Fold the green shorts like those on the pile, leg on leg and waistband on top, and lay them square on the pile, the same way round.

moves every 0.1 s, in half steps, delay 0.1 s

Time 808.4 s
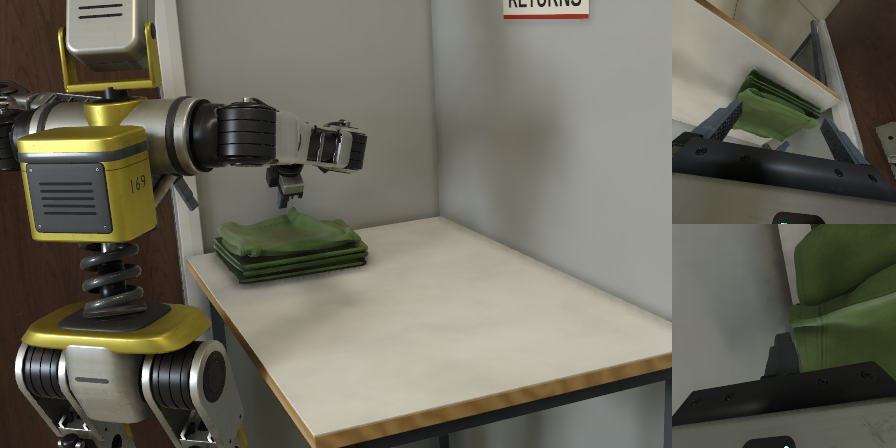C515 R459616754479579558528561426000e497567656 L411596688535588532433500574110e324540694

R523512507
R520514507
R519516506
R516518506
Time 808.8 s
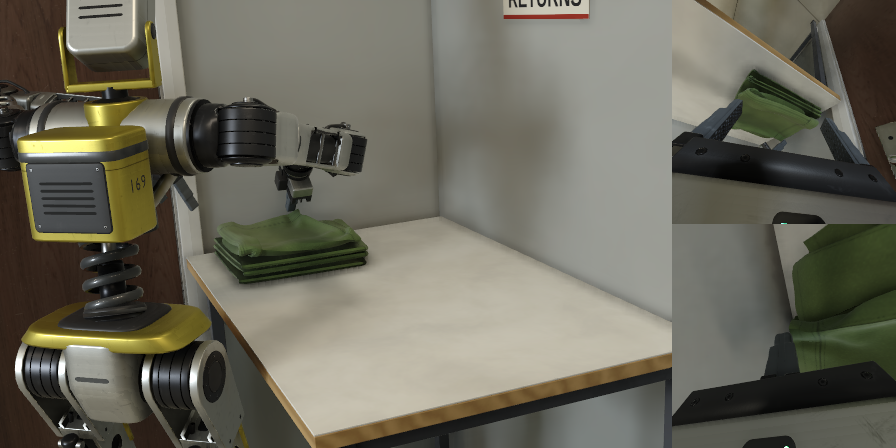C515 R464619756479579558527562426000e497569655 L411596688535588532433500574110e324541694

R513520506
R509518505
R506516502
R503512500
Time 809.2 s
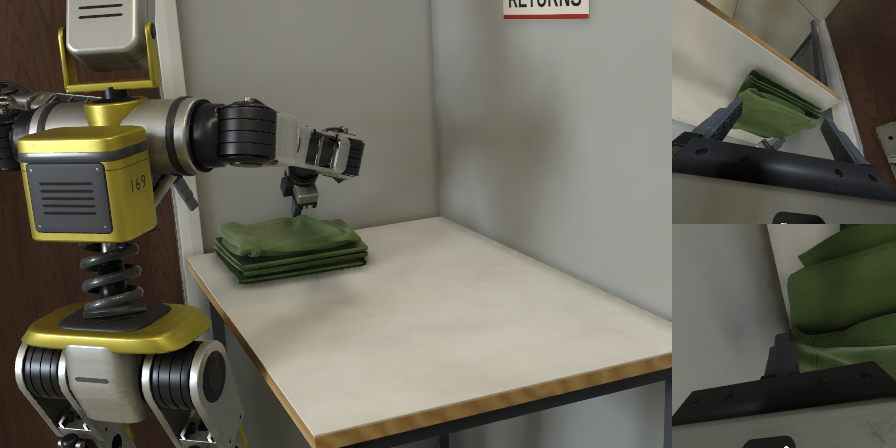C515 R466623757479579558527562426000e495571656 L411596688535588532433500574110e324541694

R501510498
hold
R502500501
R500490500
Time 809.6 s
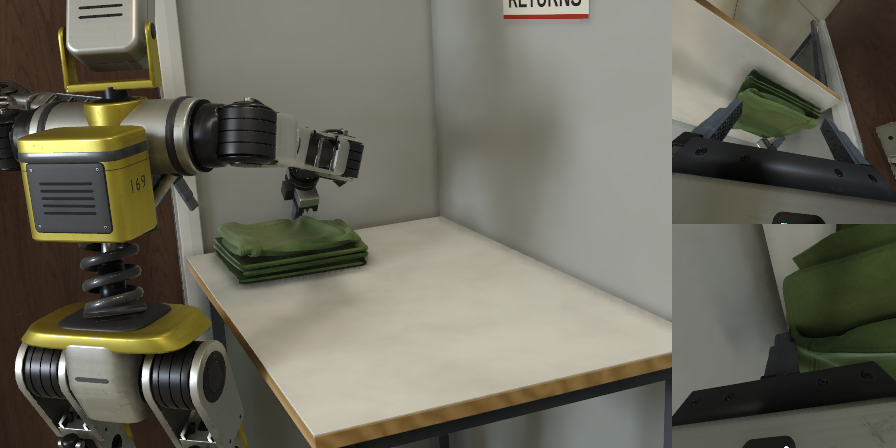C515 R466624757479579558527562426000e495571656 L411596688535588532433500574110e324541694

R500478497
R502462494
R504448490
R504438483
